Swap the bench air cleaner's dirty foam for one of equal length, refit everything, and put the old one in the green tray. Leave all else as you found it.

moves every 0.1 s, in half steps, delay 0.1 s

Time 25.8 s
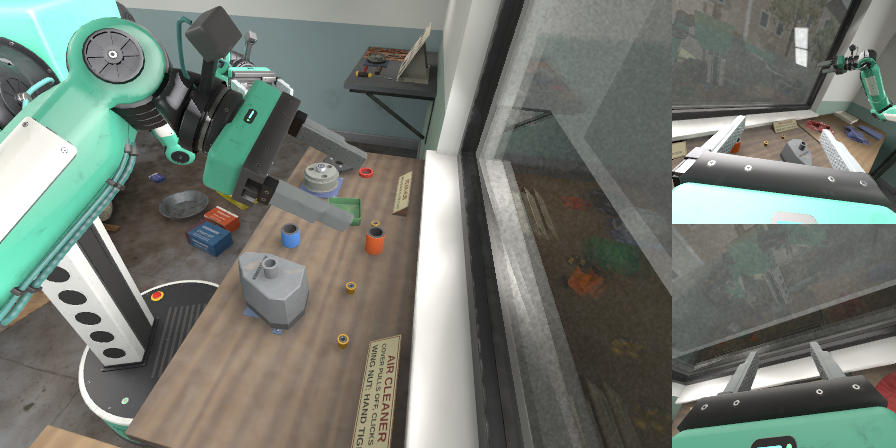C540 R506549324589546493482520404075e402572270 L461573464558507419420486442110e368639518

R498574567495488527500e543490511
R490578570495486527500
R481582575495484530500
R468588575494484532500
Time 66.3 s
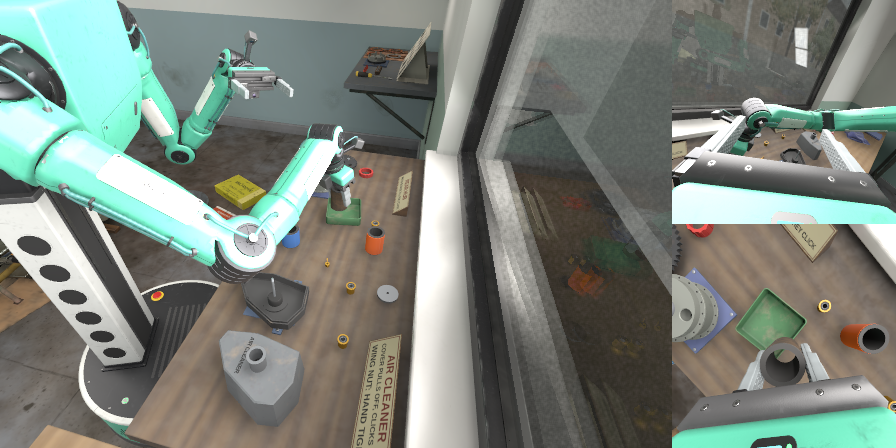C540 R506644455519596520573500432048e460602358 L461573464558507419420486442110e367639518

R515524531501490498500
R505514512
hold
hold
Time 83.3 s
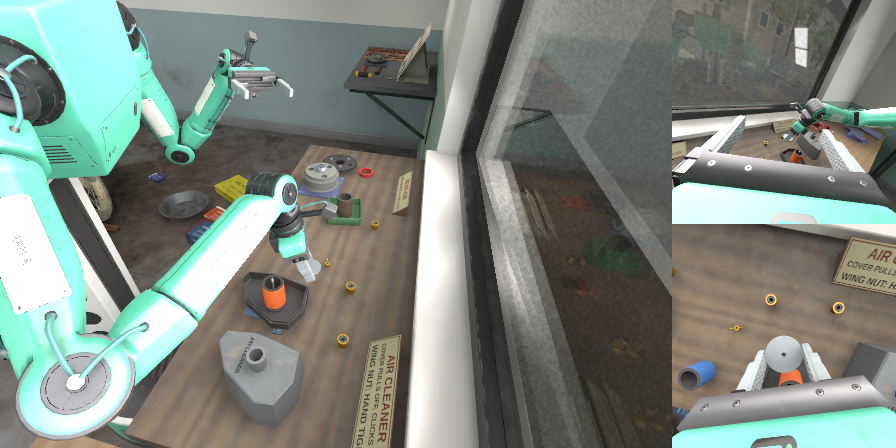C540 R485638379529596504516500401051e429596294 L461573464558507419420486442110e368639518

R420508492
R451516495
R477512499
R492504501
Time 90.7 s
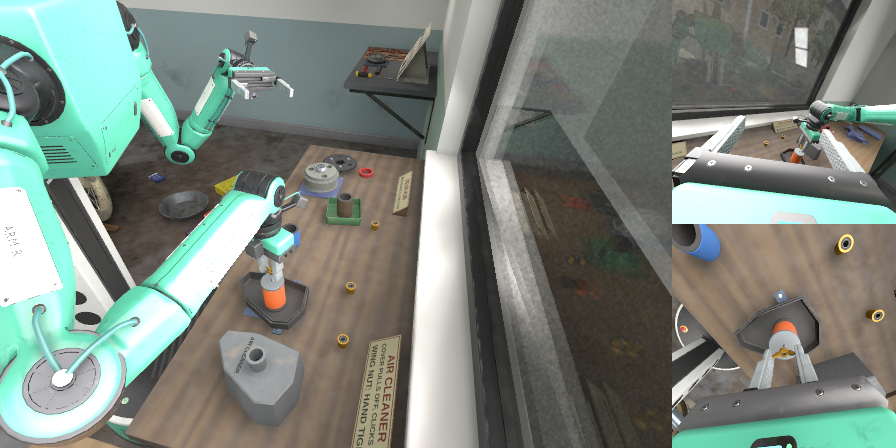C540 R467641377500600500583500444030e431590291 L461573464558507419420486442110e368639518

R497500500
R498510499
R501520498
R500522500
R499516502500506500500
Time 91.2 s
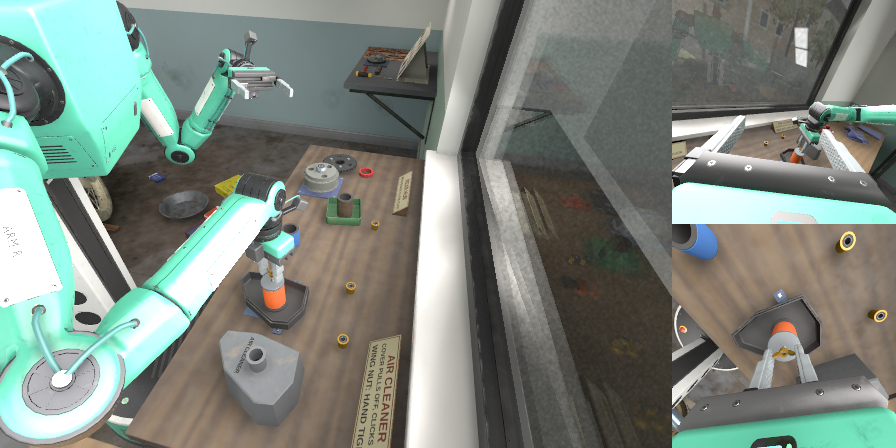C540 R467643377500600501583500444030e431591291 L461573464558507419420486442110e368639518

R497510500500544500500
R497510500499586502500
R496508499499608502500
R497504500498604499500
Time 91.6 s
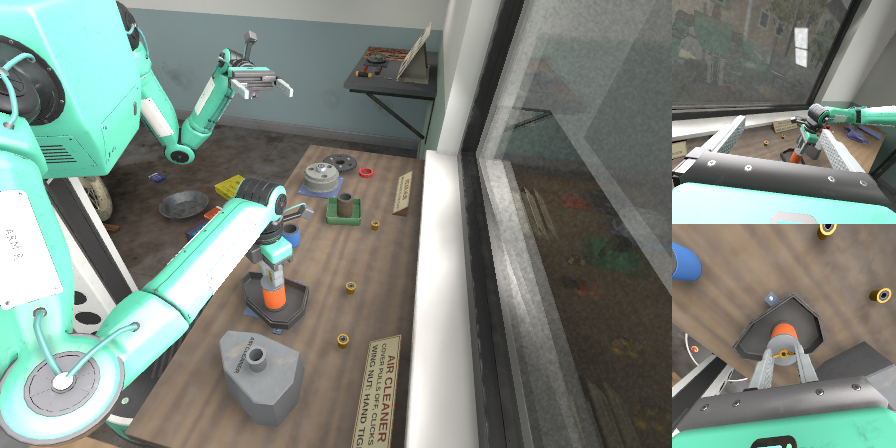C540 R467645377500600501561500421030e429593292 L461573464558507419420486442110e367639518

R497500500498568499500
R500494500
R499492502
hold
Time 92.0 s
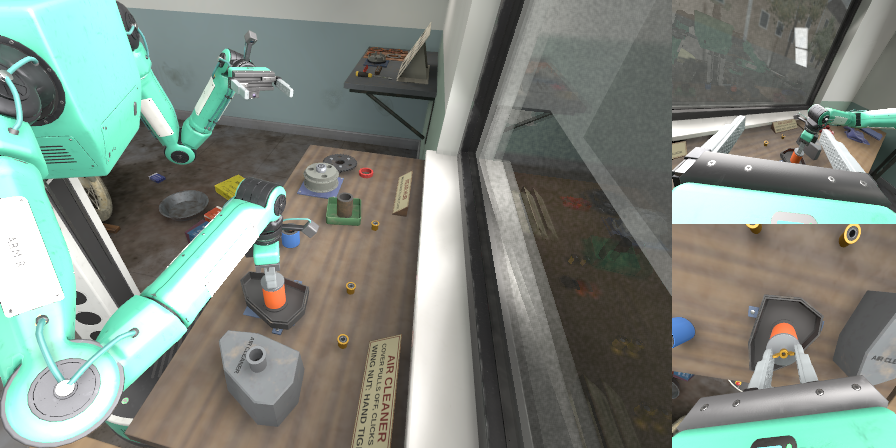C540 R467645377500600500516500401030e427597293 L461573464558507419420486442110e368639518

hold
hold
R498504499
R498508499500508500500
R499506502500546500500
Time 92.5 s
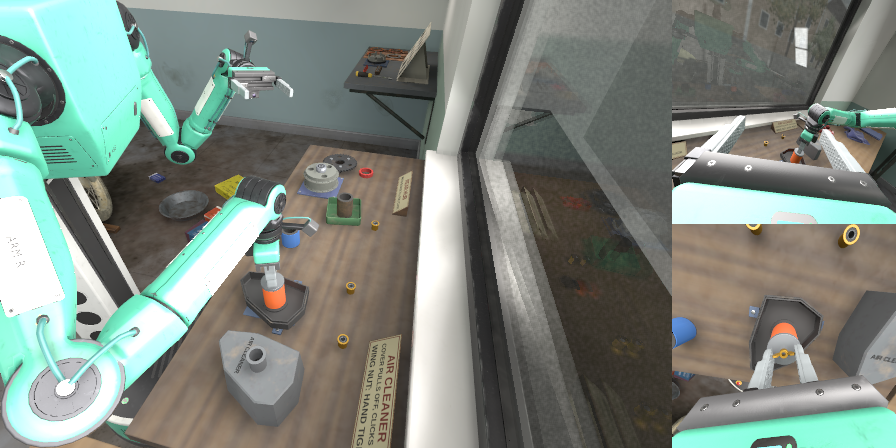C540 R467644377501600500516500401030e427597293 L461573464558507419420486442110e368639518

R499504502500586500500
R499504502500608500500
R500502500498604499500
R500498500497566500500
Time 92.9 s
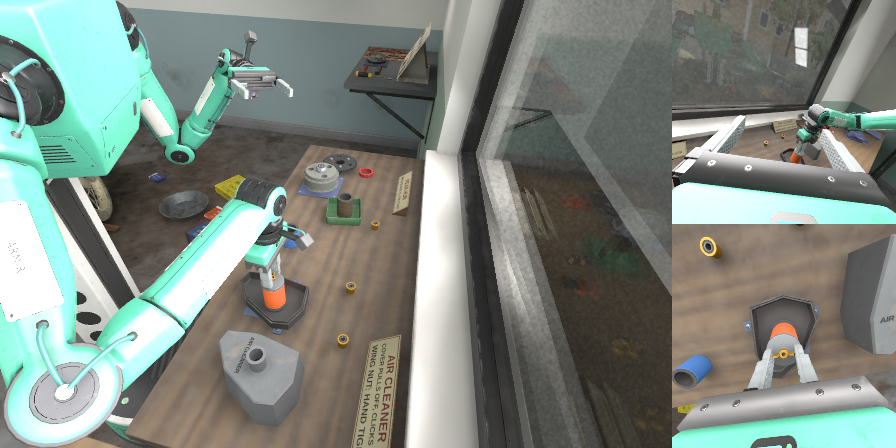C540 R467645377500600500464501407030e425601295 L461573464558507419420486442110e368639518

R500492500500526500500
hold
hold
hold
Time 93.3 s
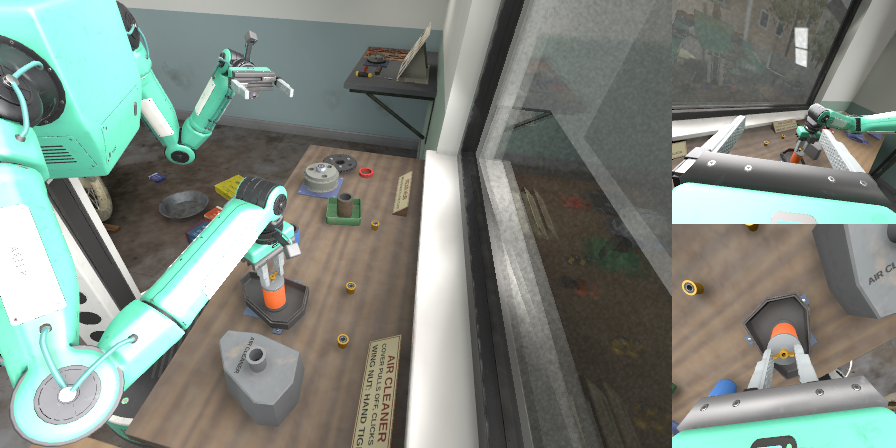C540 R467644377500600500438500422030e423604296 L461573464558507419420486442110e368639518

R497502500
R497508500500508500500
R497506500498546499500
R500500500498586499500e491520513
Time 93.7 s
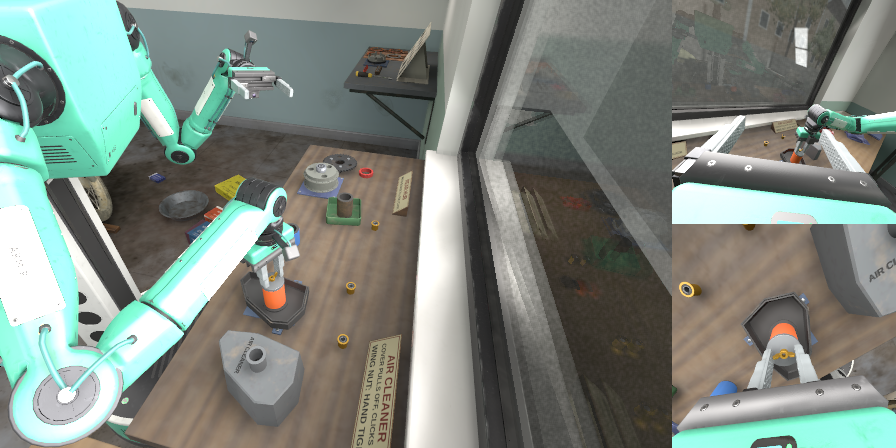C540 R467646377500600500433500425031e423604296 L461573464558507419420486442110e368639518

R500500500499606502500e494516510
R498498499499602502500
R498494499497564500500
R497488500498524499500
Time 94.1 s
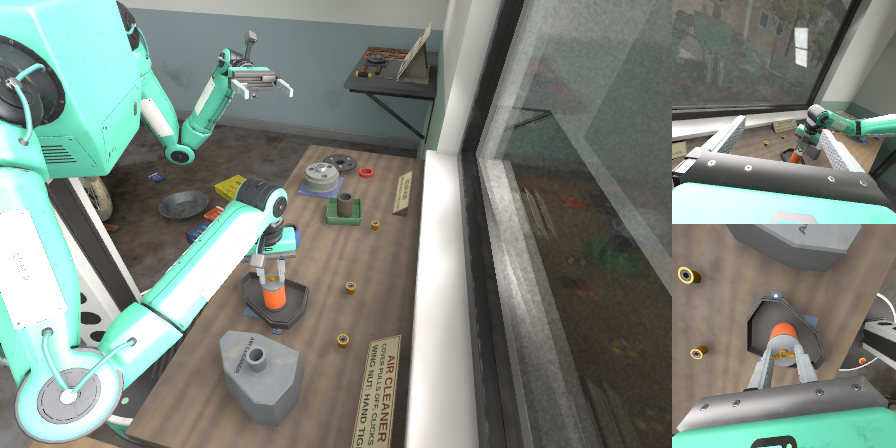C540 R467646377500600500401500487030e420608299 L461573464558507419420486442110e368639518

R497488500500504500500
hold
hold
hold
R497488500500500500515
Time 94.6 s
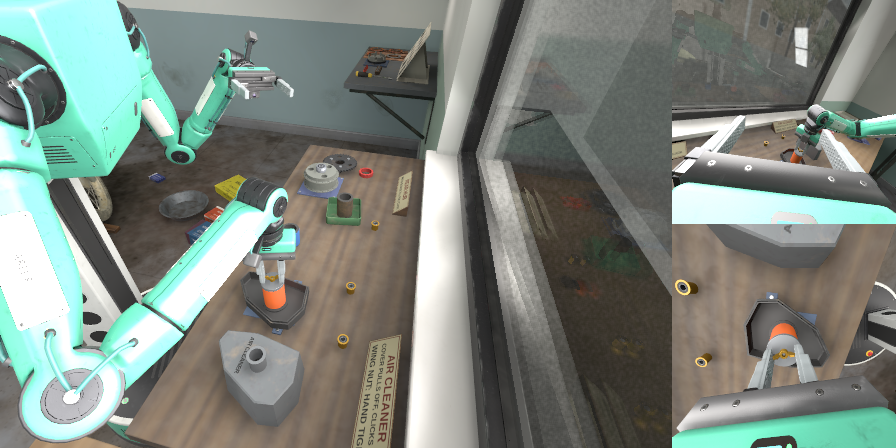C540 R467646377500600500400500492030e420610299 L461573464558507419420486442110e368639518

hold
hold
hold
R501500498
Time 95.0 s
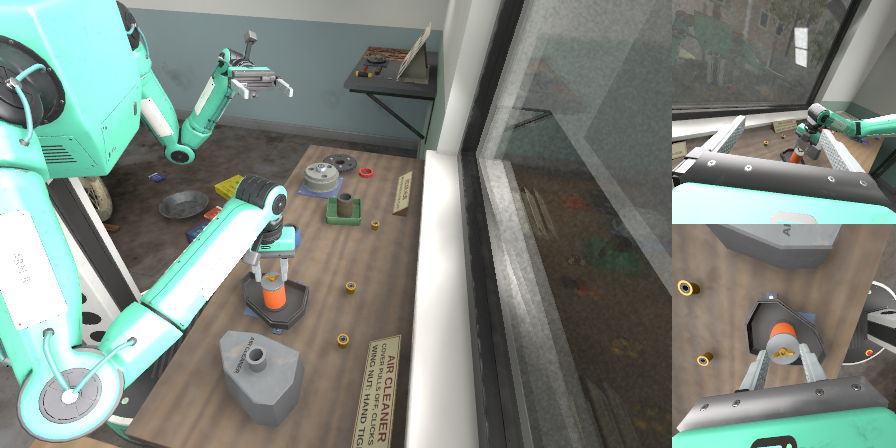C540 R467644377500600500400500492045e420609299 L460573464558507419420486442110e367639518

R505502485
R509504474
R518504476
R523500488500498500500
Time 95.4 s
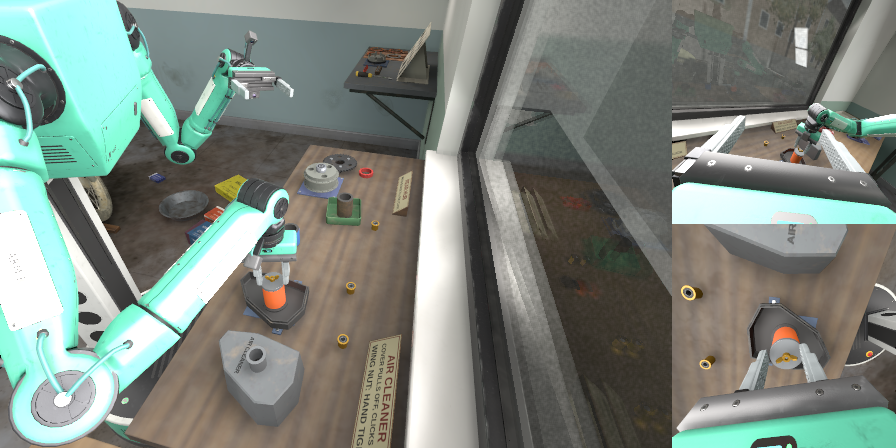C540 R468645374500600500400500492045e419608297 L461573464558507419420486442110e368639518

R508498509500484500500
R489498528500470500500
R482498540501462498500
R484498547501462498500
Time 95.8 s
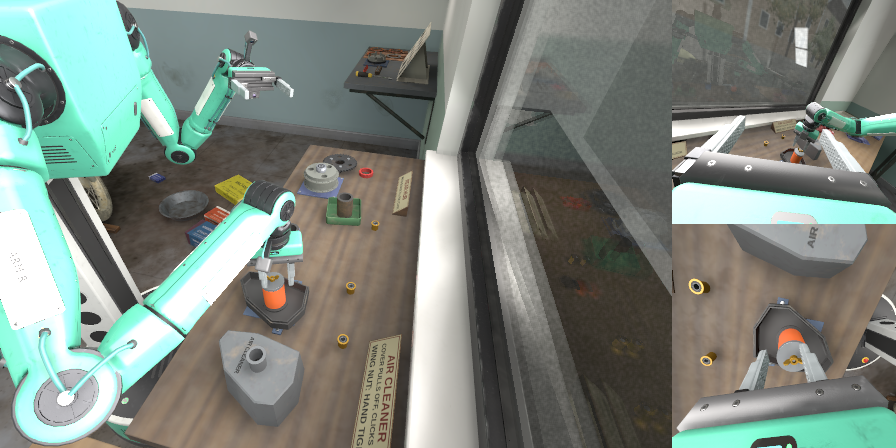C540 R470645375500600500402499480045e421608298 L461573464558507419420486442110e368639518

R490498546500462500500e541488519
R500498540500462500500e547480516
R511498530500462500500e537486515
R515498523500462500500
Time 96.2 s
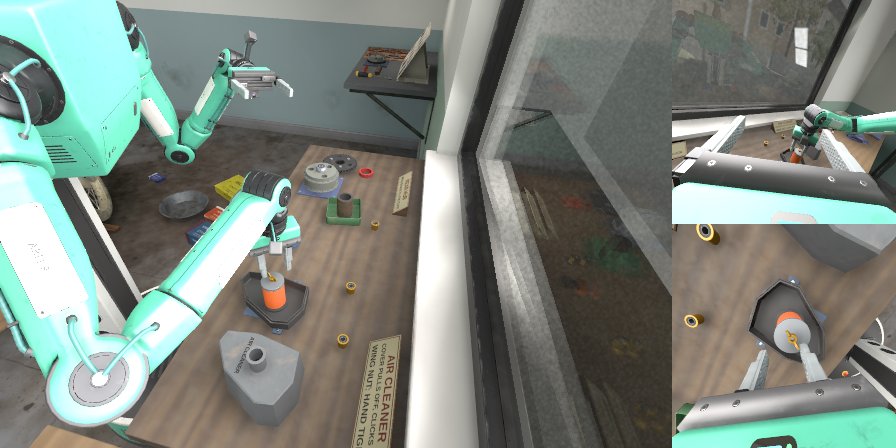C540 R469645384500600500411500453046e429606302 L461573464558507419420486442110e368639518

R518498513500462500500
R521498500500462500500
R523498488503462500500
R521498481503462500500
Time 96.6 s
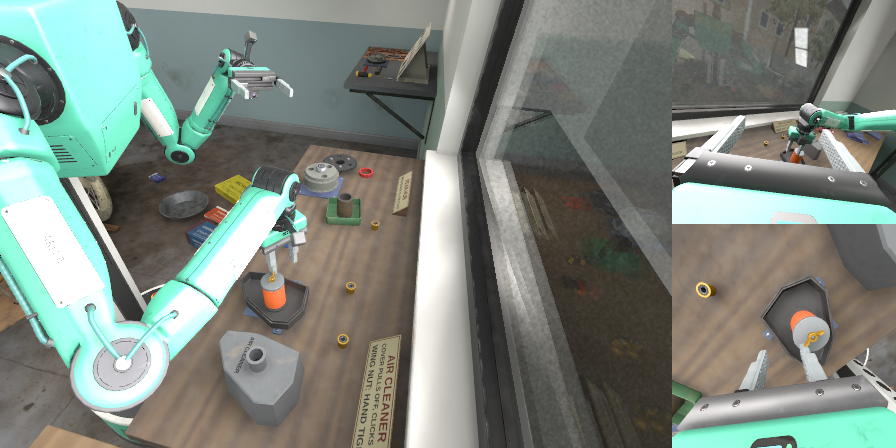C540 R472645388500600499426499433045e434604304 L461573464558507419420486442110e367639518

R515498476500462500500
R504498477500462500500
R491498477500462500500
R481498479501462498500
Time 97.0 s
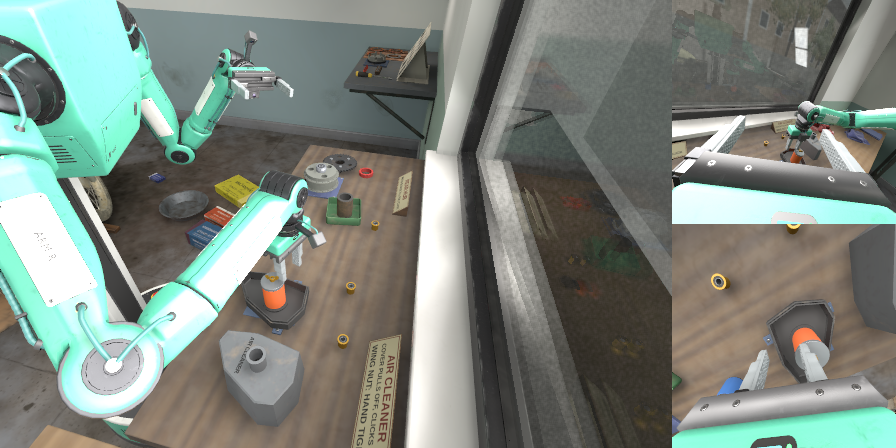C540 R476645383500600500451500413045e434599301 L461573464558507419420486442110e367639518

R470498483500462500500
R461498490500462500500
R453498500500462500500
R451498505500462500500
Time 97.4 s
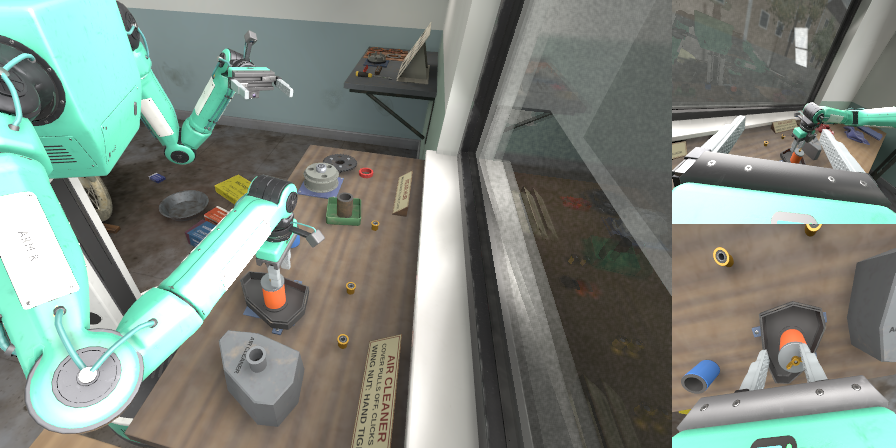C540 R471645380500600500478500403045e431596295 L461573464558507419420486442110e367639518

R453500512500462500500
R462500517500462500500
R471500522499464502500
R482498524500462500500
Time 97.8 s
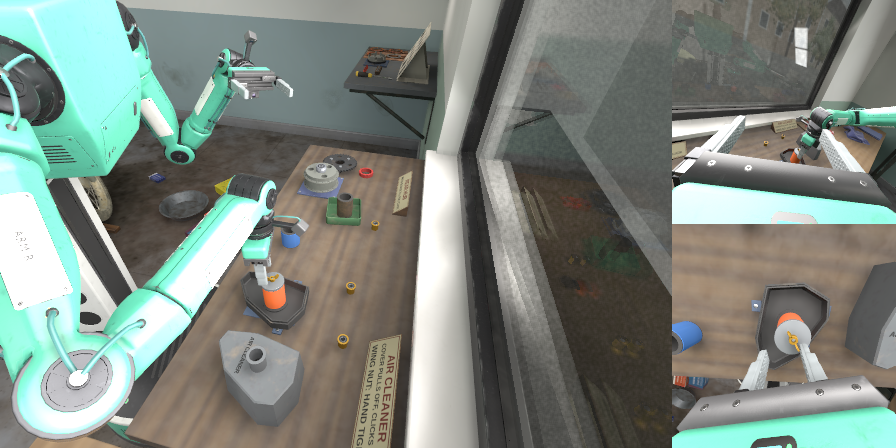C540 R461645382501600500506500400045e430595294 L461573464558507419420486442110e367639518

R494498526502462501500
R506498524500462500500
R517498520500462500500
R524498515500462500500
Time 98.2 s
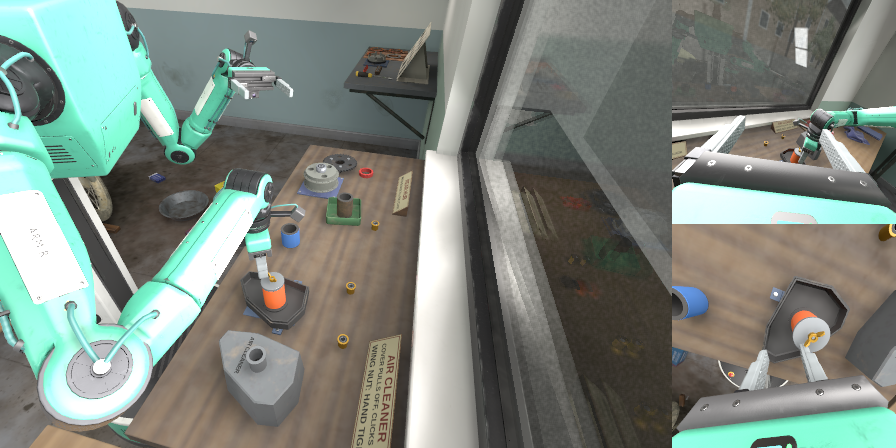C540 R460645387500600500534500406046e434596298 L461573464558507419420486442110e368639518

R526498506500462500500
R523498498500462500500
R519498487500464500500
R512498476503462500500
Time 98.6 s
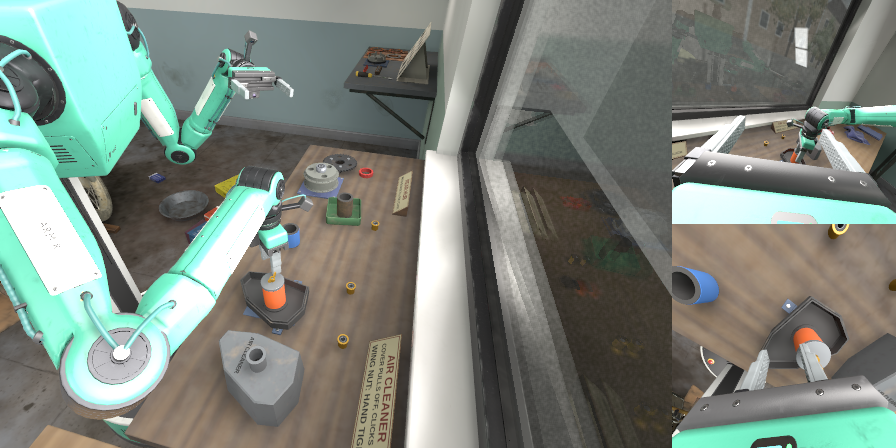C540 R465645388500600500559500419045e438594300 L461573464558507419420486442110e368639518

R503498469501462498500
R493498462500462500500
R483498459500462500500
R475498458500462500500
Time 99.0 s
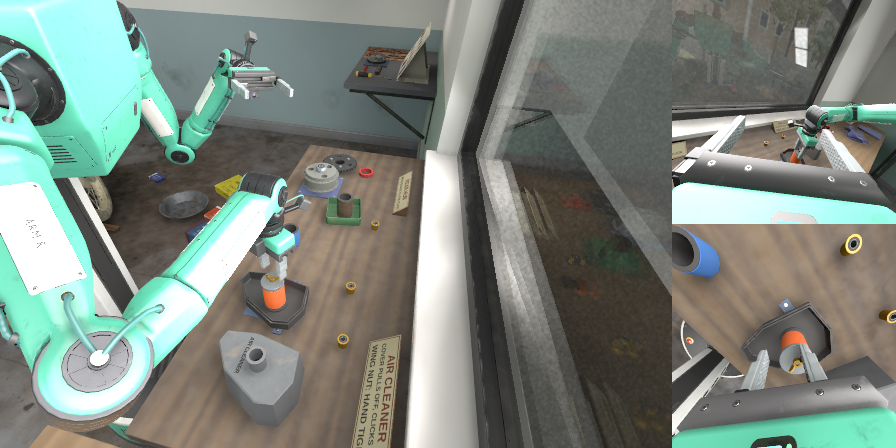C540 R467645382500600500579500439045e436589294 L461573464558507419420486442110e367639518

R470498461500462500500
R466498471500462500500
R467500483500464500500
R470500495500464500500
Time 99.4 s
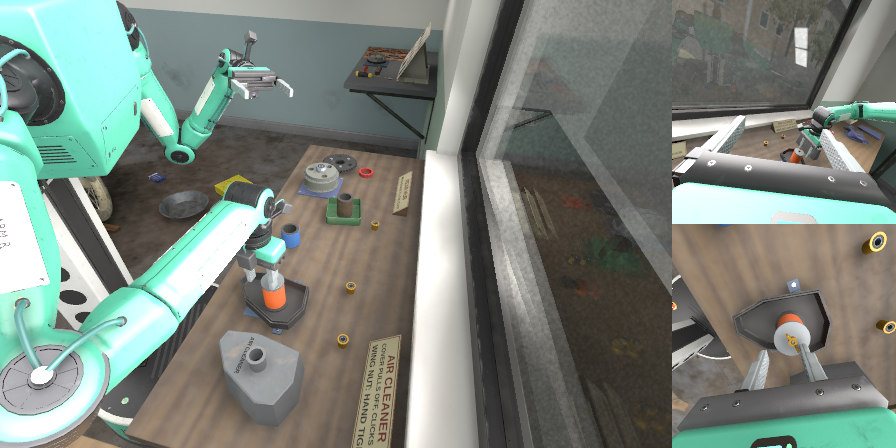C540 R461645374500600501593500464045e430583287 L461573464558507419420486442110e367639518

R474498506499462502500
R479498516499462502500
R488498524500462500500
R494498529500462500500
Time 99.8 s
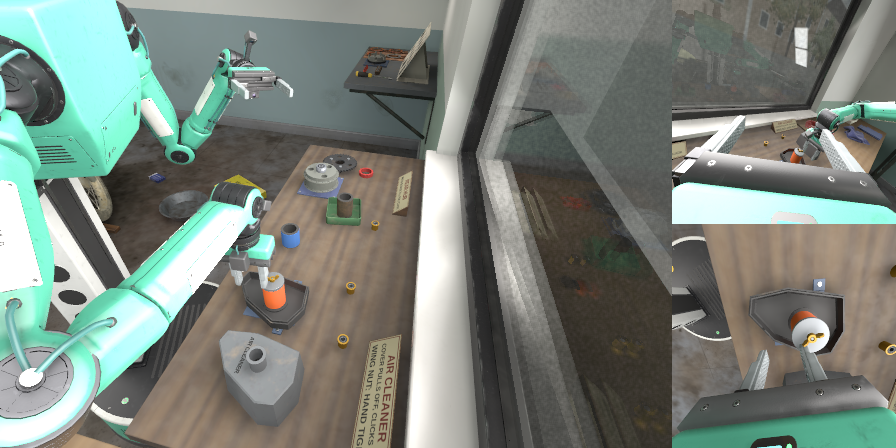C540 R456645375500600500600500492046e430583286 L461573464558507419420486442110e368639518

R501498530502462501500
R510498525500462500500
R518498516500462500500
R525500505500462500500
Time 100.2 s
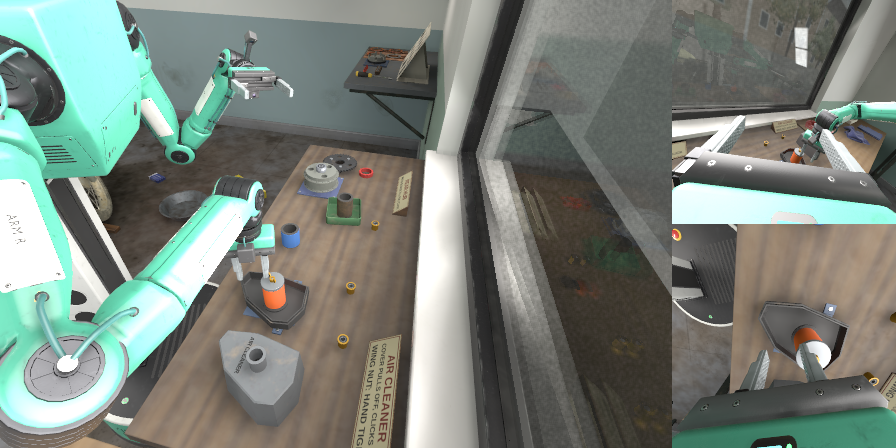C540 R456645380500600500598500520045e434585290 L461573464558507419420486442110e368639518

R528498492501462498500
R529498485501464498500
R525498490500478500500
R518498500
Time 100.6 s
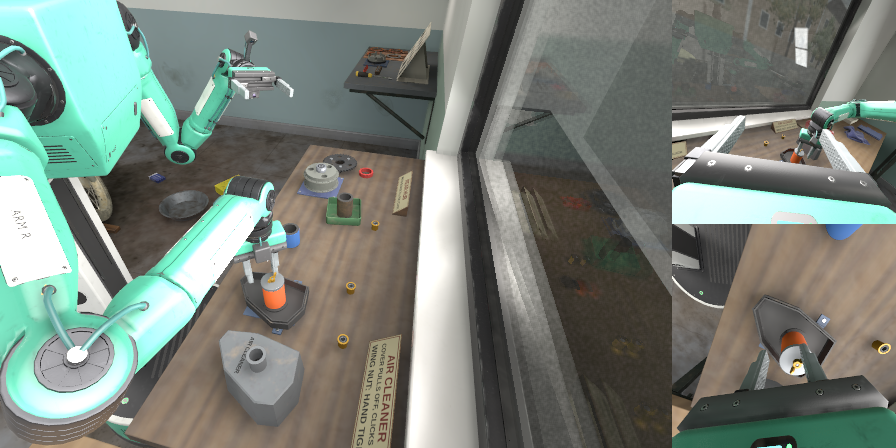C540 R462646380500600500589500547045e436583290 L461573464558507419420486442110e368639518

R517498496
R516498487
R509498489
hold
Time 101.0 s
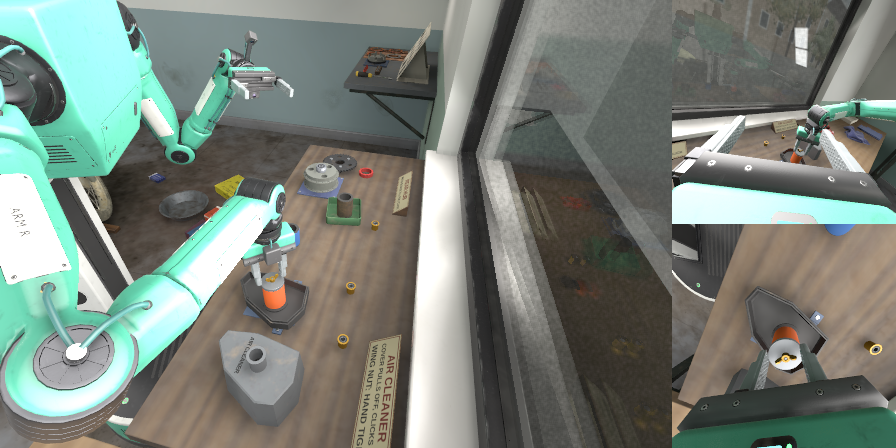C540 R466646378499600500587500549045e437582290 L461573464558507419420486442110e368639518

hold
hold
R498498499500500500480
hold
hold
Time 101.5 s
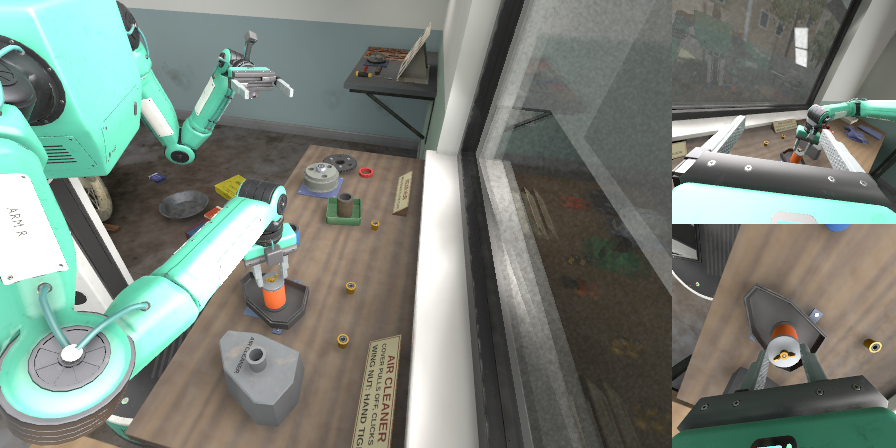C540 R467646377500600500587500549042e436581290 L461573464558507419420486442110e367639518

hold
R497498500500522500500
R499498502500560500493
R497498500498586499500
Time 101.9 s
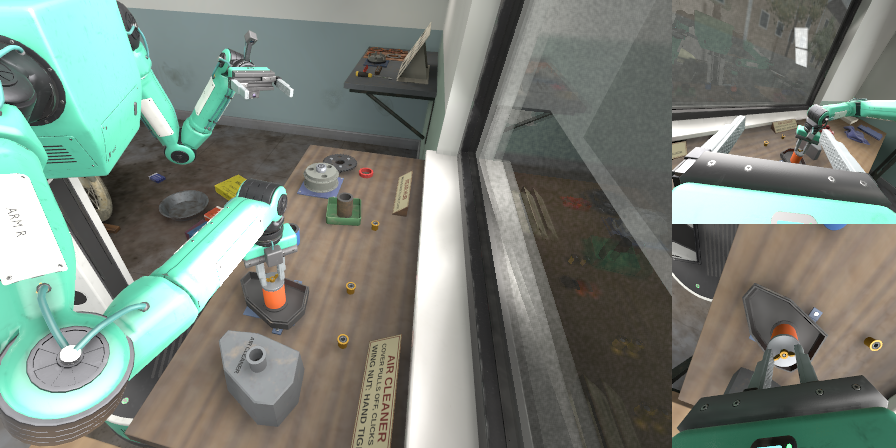C540 R467646377500600500588500548030e436582290 L461573464558507419420486442110e367639518

R497498500498596499504
R497498500498598499500
R496498502498596499500
R496498502498596499500
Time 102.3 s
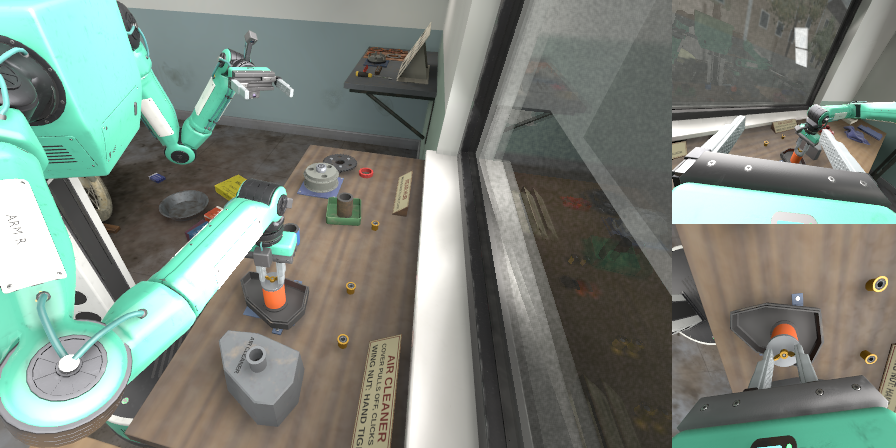C540 R467646377500600500598500478030e434585290 L461573464558507419420486442110e368639518

R496498502498598499500
R496498502498598499500
R496498502498596499500
R496498502498598499500
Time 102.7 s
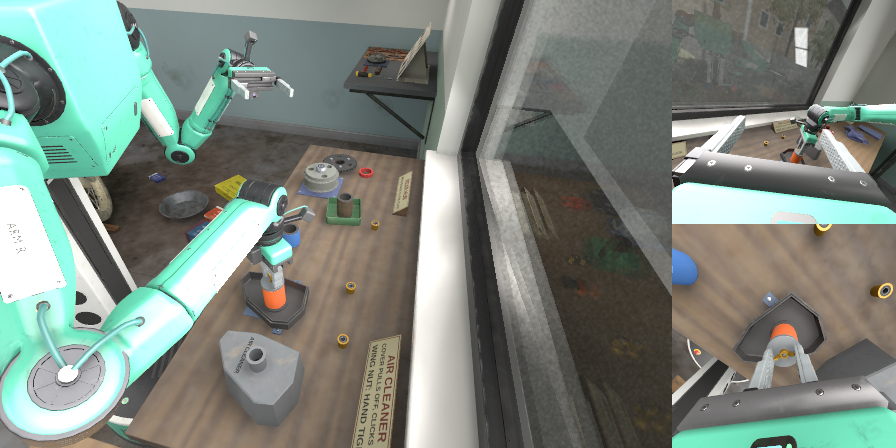C540 R467646377500600500558500419030e432590291 L461573464558507419420486442110e367639518

R496498502498598499500
R495498503498598499500
R495498503497596500500
R495498503499574502500
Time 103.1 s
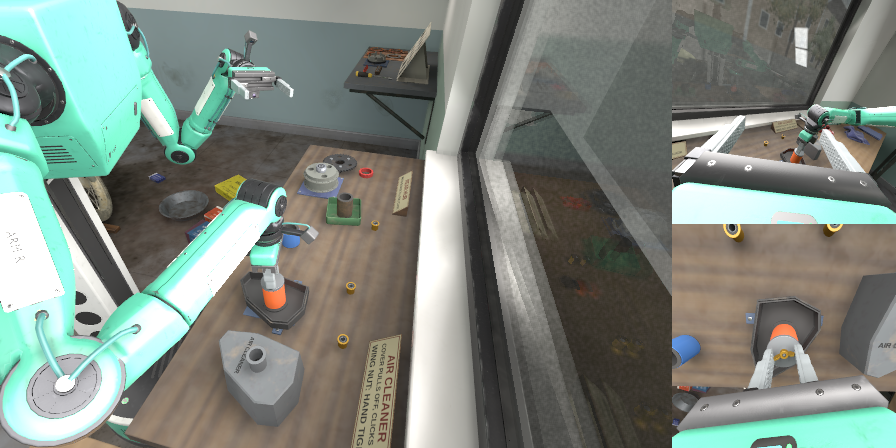C540 R467646377501600500490500401030e429594292 L461573464558507419420486442110e367639518

R495498503500538500500
hold
hold
R495498503499536502500
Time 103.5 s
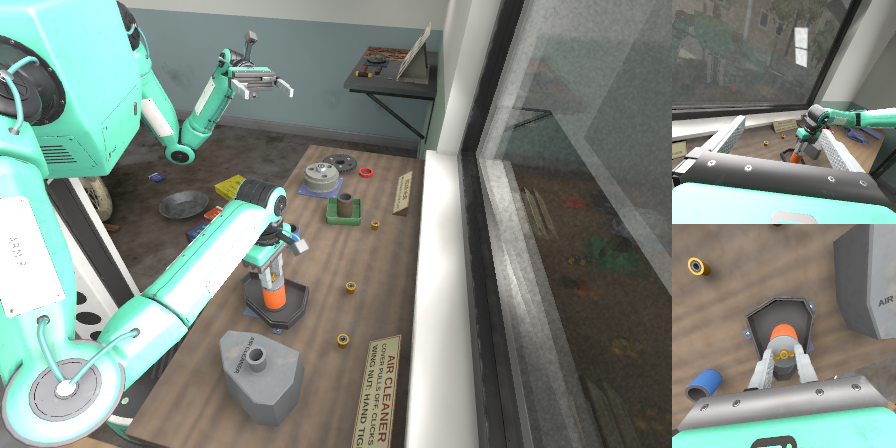C540 R467646377501600500456500410030e427597293 L461573464558507419420486442110e367639518

R495498503499576502500
R495500503500592500500
R495500503500586500500e491522511
R496500505500554500500
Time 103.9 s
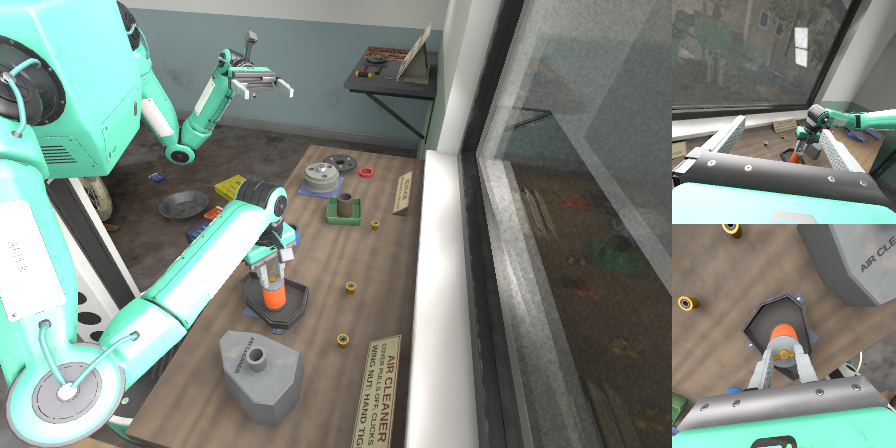C540 R467646377501600499422500438030e425601295 L461573464558507419420486442110e367639518

R496500505502520501500
hold
hold
R496500505500500500515
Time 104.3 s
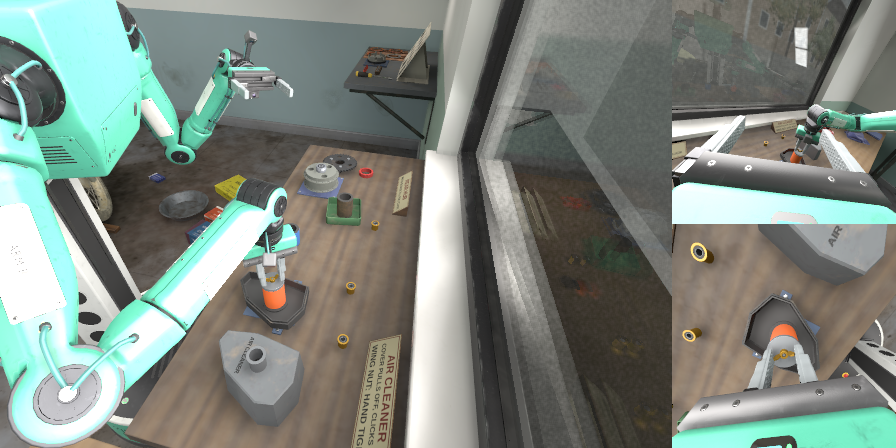C540 R467646377500600500409500459030e424602295 L461573464558507419420486442110e368639518

hold
hold
R497498500
R497498500500474500500
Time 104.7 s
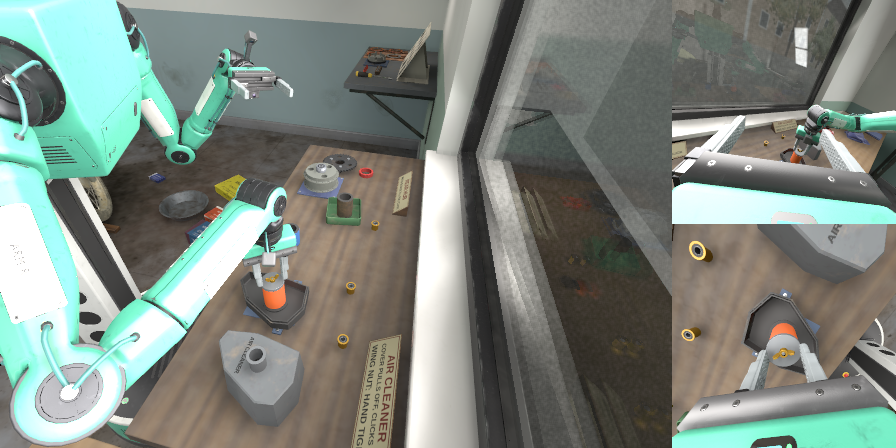C540 R467646377500600500409500459045e425602296 L461573464558507419420486442110e368639518

R497498500500434500500
R499498502502406501500
R500498500502396501500
R498498499500394500500
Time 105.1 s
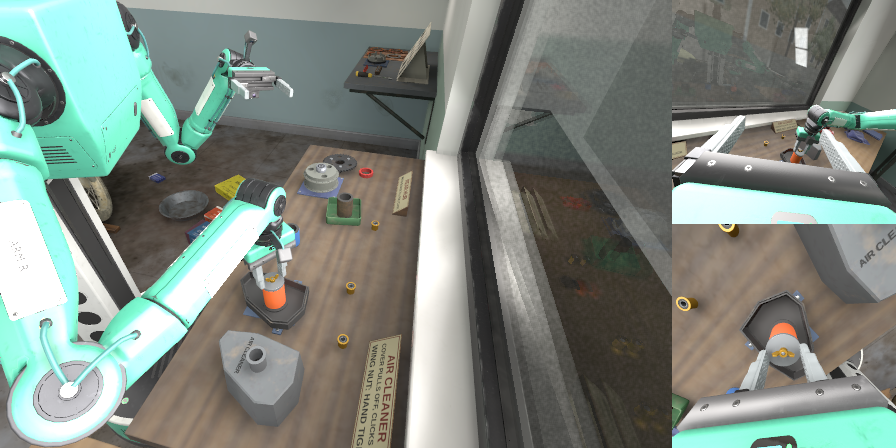C540 R467646378500600500433500426045e427599294 L461573464558507419420486442110e368639518

R497496500500394500500
R499496502502394501500
R500498500502394501500
R498498499503394500500
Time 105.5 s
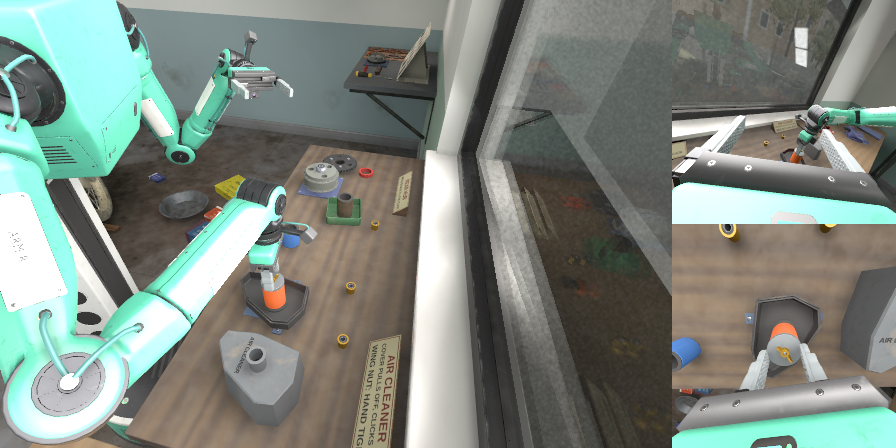C540 R467646377500600500505500400045e430593292 L461573464558507419420486442110e368639518

R497498500503394500500
R499498502500394500500
R499498502500394500500
R499498502502396501500
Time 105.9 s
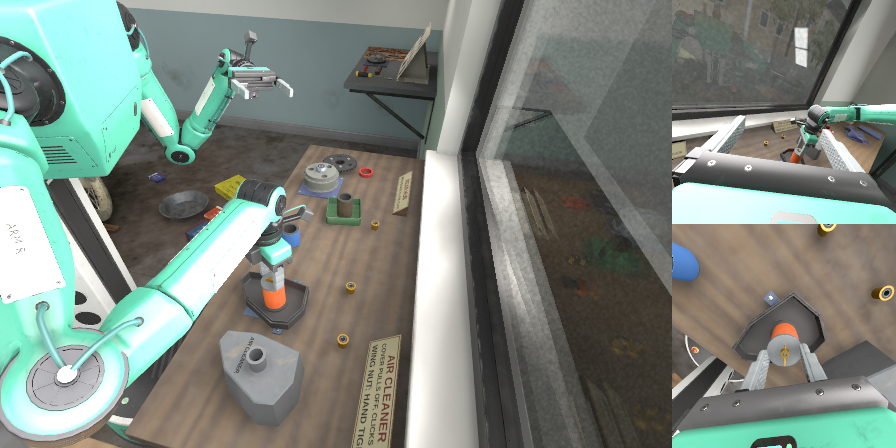C540 R467646377500600500568500426045e432589291 L461573464558507419420486442110e368639518

R497498500502396501500
R497498500500394500500
R497498500500394500500e514476499
R499498502502418501500
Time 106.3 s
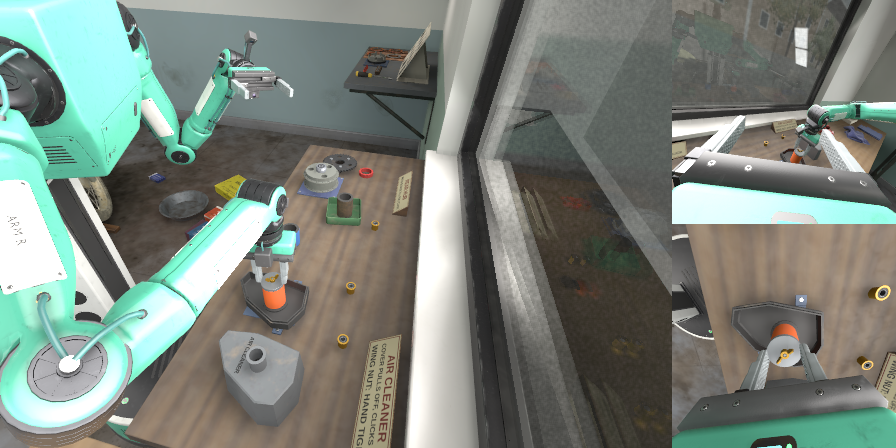C540 R467646377500600500600500505045e435585290 L461573464558507419420486442110e368639518

R500498500502460501500
hold
hold
hold
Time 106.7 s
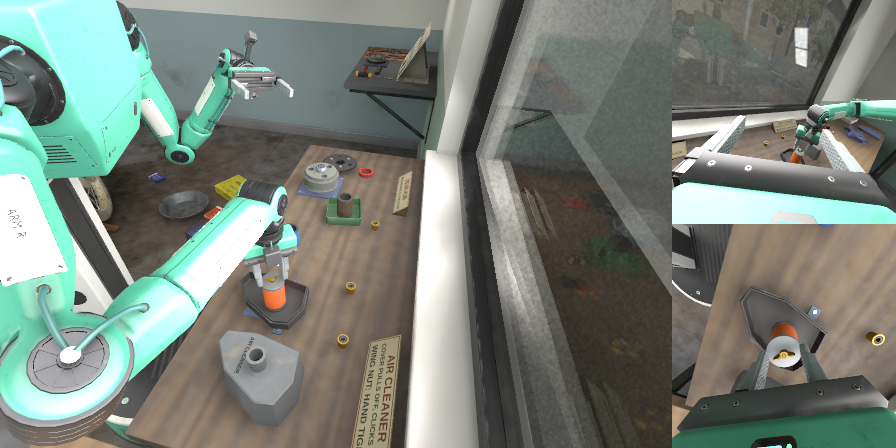C540 R467646377499600500591500541045e436582290 L461573464558507419420486442110e367639518

R497498500500500500480
hold
hold
hold
R497498500498520499500
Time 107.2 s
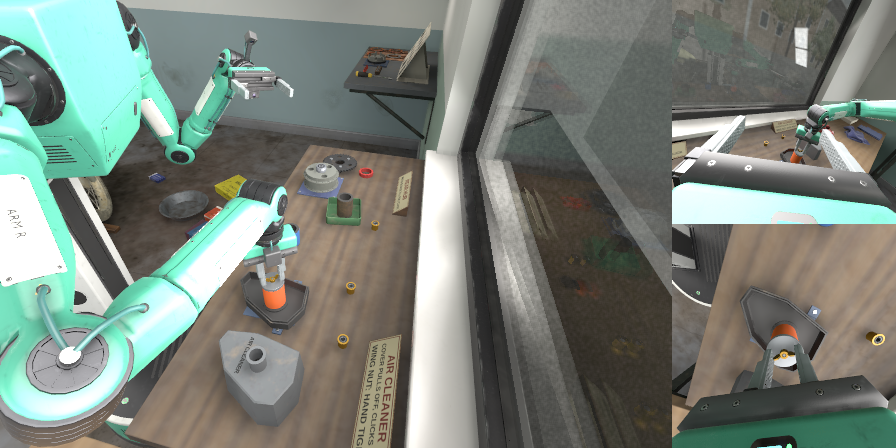C540 R467646377499600500591500541030e436582290 L461573464558507419420486442110e367639518

R497498500498558499493
R497498500500584500504
R497498500500594500500
R497498500498574499500
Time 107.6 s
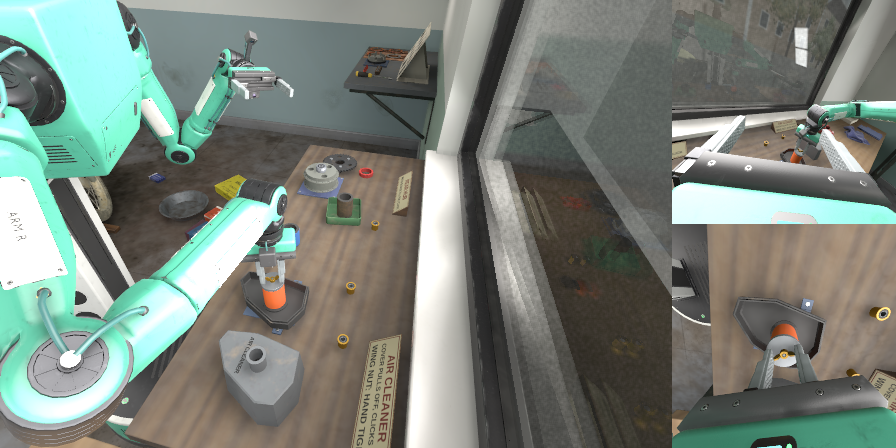C540 R467646377500600500600500507030e435584290 L461573464558507419420486442110e367639518

R496498502498536499500
R496498502500510500500
hold
hold
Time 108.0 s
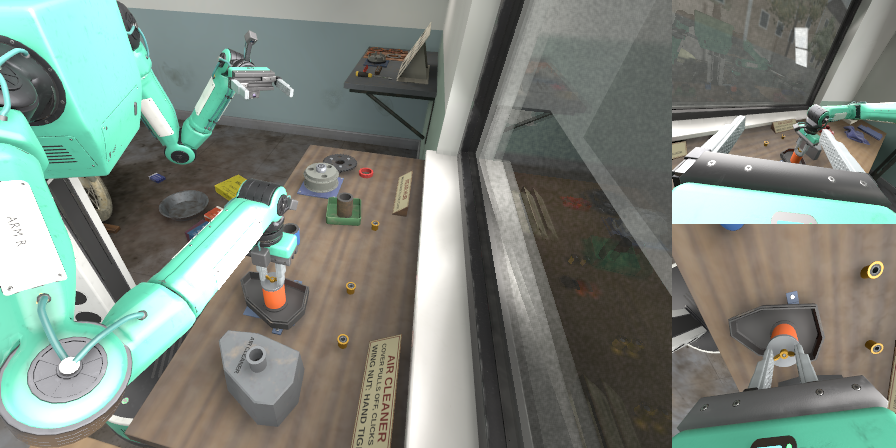C540 R467646377500600500596500473030e434586290 L461573464558507419420486442110e367639518

hold
hold
R496498502500538500500
R496498502498576499500
R496498502498592499500
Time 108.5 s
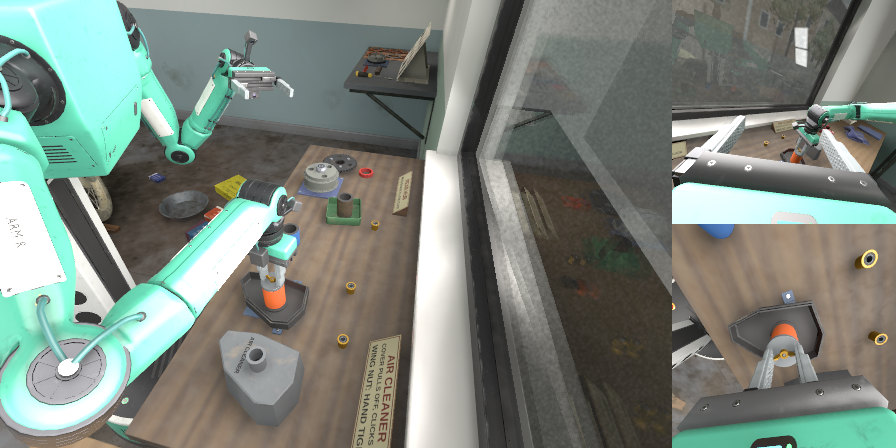C540 R467646377500600500590500455030e433586291 L461573464558507419420486442110e367639518

R496498502498588499500
R496498502500556500500
R496498502500522500500
hold
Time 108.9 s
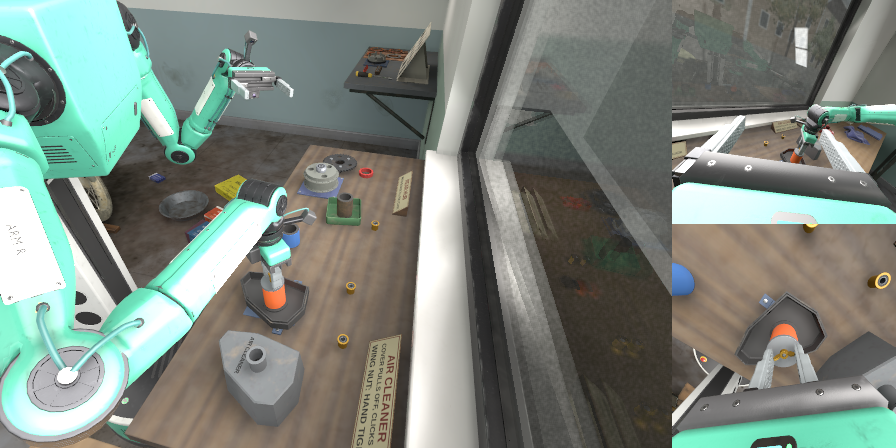C540 R467646377500600500557500418030e431590291 L461573464558507419420486442110e367639518

hold
R496498502500538500500
R496498502500576500500
R496500502498592499500
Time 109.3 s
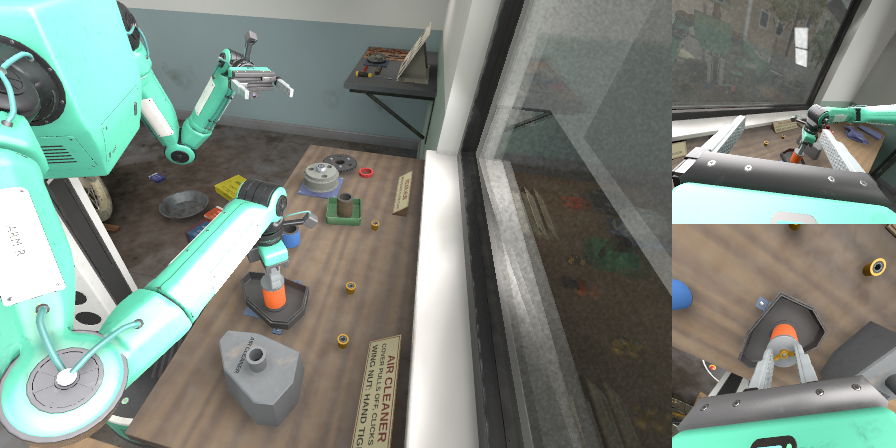C540 R467646377500600500540500408030e431590291 L461573464558507419420486442110e367639518

R495500503498588499500
R497498503500556500500e499510504
R497498503502522501500
hold
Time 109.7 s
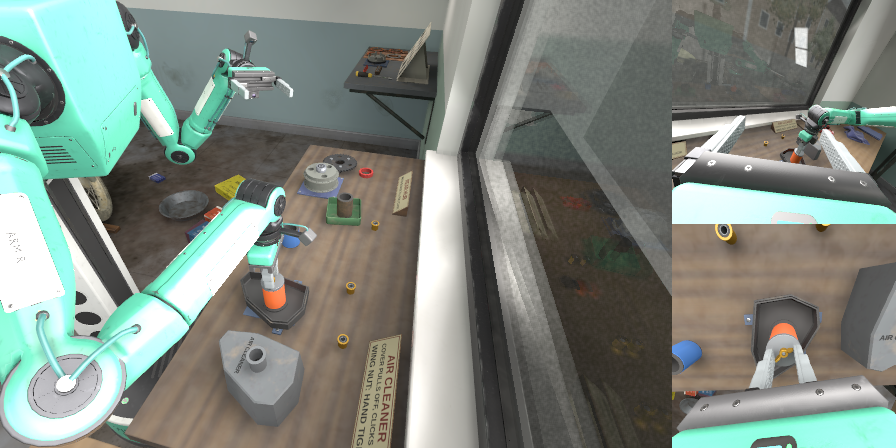C540 R467646377500600500491500400028e429594292 L461573464558507419420486442110e368639518

R499498502500500500500
R499498502500498500518
hold
hold
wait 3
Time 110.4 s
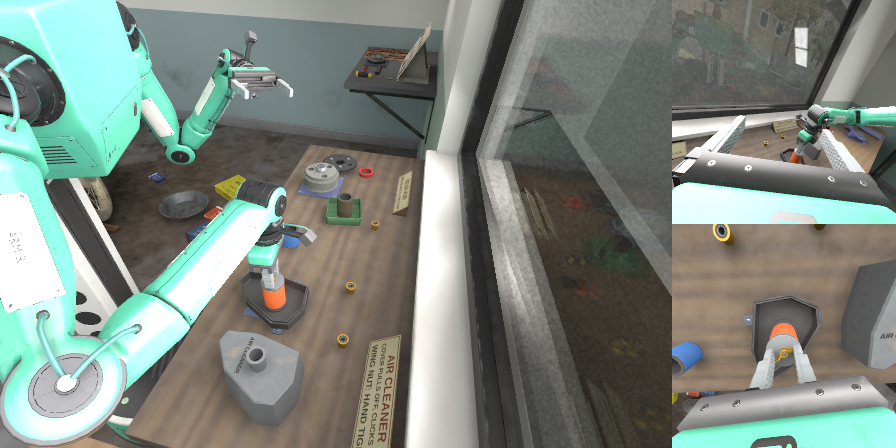C540 R467646377500600500490500400036e429594292 L461573464558507419420486442110e368639518

R499500502500496500500
R497500500500474500500
R497498500500450500500
R497496500500438500500
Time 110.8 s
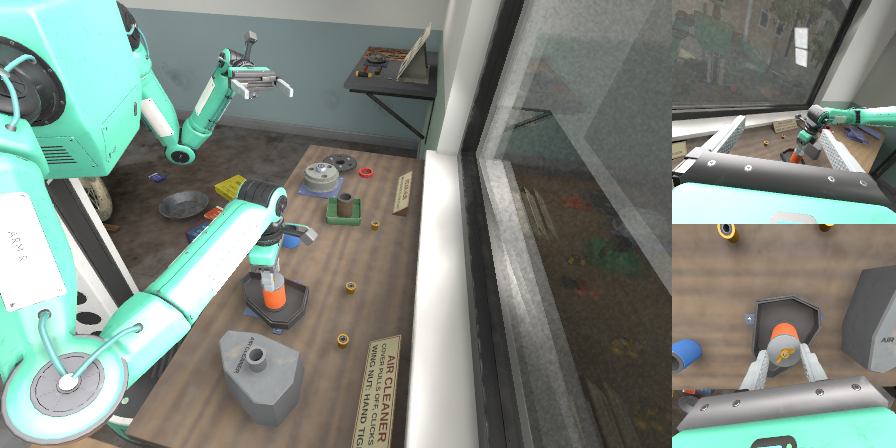C540 R467646378500600500494500400046e430594292 L461573464558507419420486442110e368639518

R499498502500440500500
R499498502501464498500
hold
R498498499500498500500
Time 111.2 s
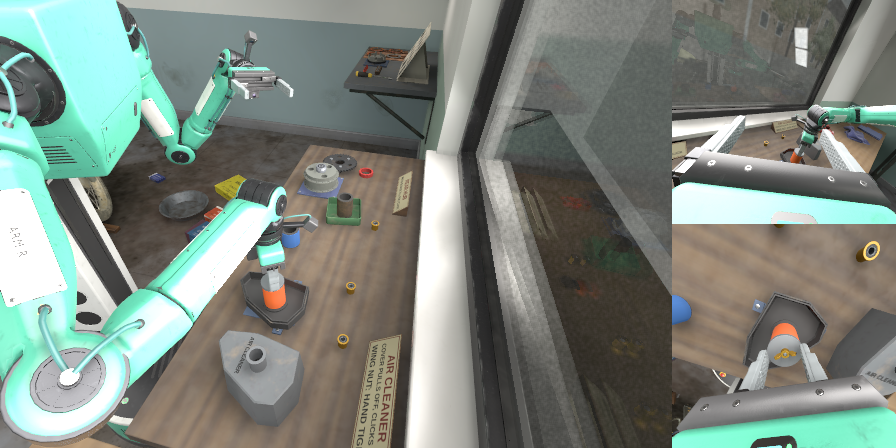C540 R467646378500600500535500406046e431591292 L461573464558507419420486442110e368639518

hold
hold
R499498502500502500480
hold
